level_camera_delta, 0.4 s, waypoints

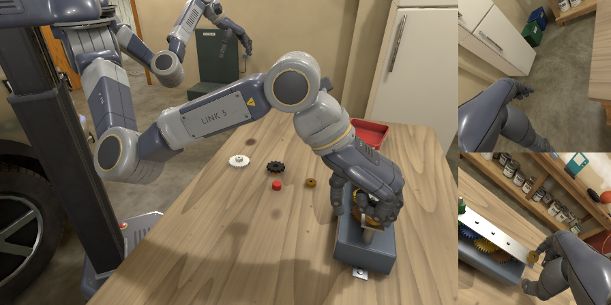R 190 316 308, 2 100 -1, 92 -2 -39, 31, tips 15 17 124, 13 83 125, 7 43 74, -10 40 66, -21 39 59. L 14 243 1107, 0 100 0, -95 0 -32, 96, tips 15 12 123, 21 -106 124, 4 -106 125, -13 -107 122, -28 -104 102. Base. Camera 429, -3 53 85, 100 5 0

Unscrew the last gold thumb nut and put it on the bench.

R492499524500503500495t500500500i503490500m499500500r500500500l500500499 L499500501 B500500501
